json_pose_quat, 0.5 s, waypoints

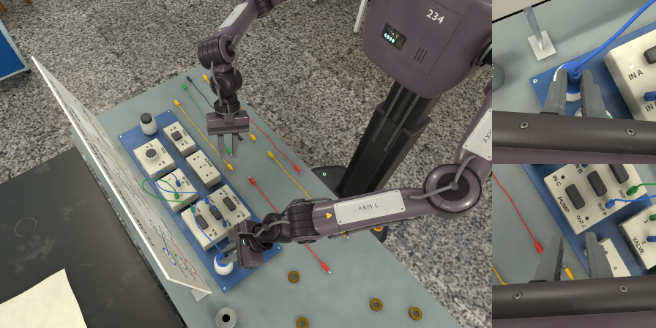R 539 -165 204, 27 37 -89, 88 -46 8, 24. L 703 45 110, 54 -32 -78, -51 -86 0, 14. Base. Camera 843 300 1046, -33 -41 -85, -79 61 1
{"right": {"position": [0.539, -0.165, 0.204], "rotation": [0.087, -0.827, -0.512, -0.218], "gripper": 0.024}, "left": {"position": [0.703, 0.045, 0.110], "rotation": [0.087, 0.910, -0.251, 0.319], "gripper": 0.014}, "base": [0.000, 0.000, 0.000]}

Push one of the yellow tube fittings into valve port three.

{"right": {"position": [0.523, -0.272, 0.188], "rotation": [-0.061, -0.786, -0.600, -0.134]}, "left": {"position": [0.685, 0.054, 0.149], "rotation": [0.087, 0.909, -0.253, 0.319], "gripper": 0.020}}
